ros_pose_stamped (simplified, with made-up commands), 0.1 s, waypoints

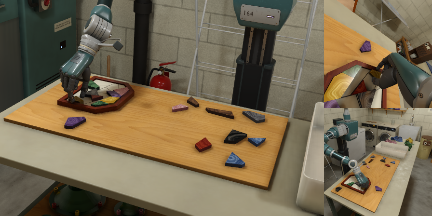R 545 -436 46, 1 -2 -100, 97 -23 1, 15, tips 15 26 124, 15 68 126, 7 43 74, -10 40 65, -22 39 59. Base. Camera 1687 278 656, -85 -32 -43, -38 92 7
pose: {position: {x: 0.5453, y: -0.4364, z: 0.0462}, orientation: {x: 0.783, y: 0.622, z: -0.002, w: 0.009}}
gripper: {position: 0.0148}
thumb: {thumb_x: 0.0153, thumb_y: 0.0258, thumb_z: 0.1245}
index: {index_x: 0.0153, index_y: 0.0679, index_z: 0.1258}
middle: {middle_x: 0.0067, middle_y: 0.0431, middle_z: 0.0741}
ring: {ring_x: -0.0096, ring_y: 0.0400, ring_z: 0.0655}
little: {little_x: -0.0216, little_y: 0.0394, little_z: 0.0587}
base: {forward: 0.0000, left: 0.0000, turn_left: 0.000}

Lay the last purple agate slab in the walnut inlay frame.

pose: {position: {x: 0.5449, y: -0.4358, z: 0.0591}, orientation: {x: 0.783, y: 0.622, z: -0.002, w: 0.006}}
gripper: {position: 0.0166}
thumb: {thumb_x: 0.0153, thumb_y: 0.0237, thumb_z: 0.1245}
index: {index_x: 0.0153, index_y: 0.0699, index_z: 0.1258}
middle: {middle_x: 0.0067, middle_y: 0.0432, middle_z: 0.0743}
ring: {ring_x: -0.0096, ring_y: 0.0400, ring_z: 0.0656}
little: {little_x: -0.0216, little_y: 0.0393, little_z: 0.0586}
base: {forward: 0.0003, left: -0.0001, turn_left: 0.000}
